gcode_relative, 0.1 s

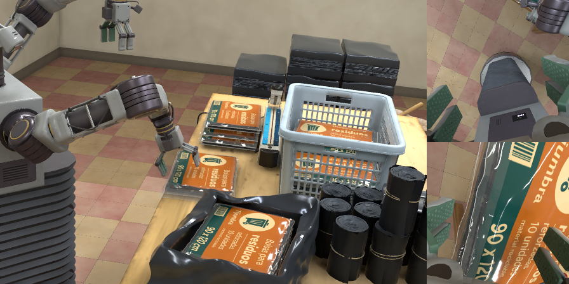R 566 -264 832, 31 -27 -91, 68 -61 41, 112. L 428 -35 1224, 0 0 -100, 0 -100 0, 112. Camera -542 -1803 1713, 58 72 -38, 80 -60 8

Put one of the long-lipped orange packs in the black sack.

T1 G91 G1 X0.7 Y-0.1 Z-2.1
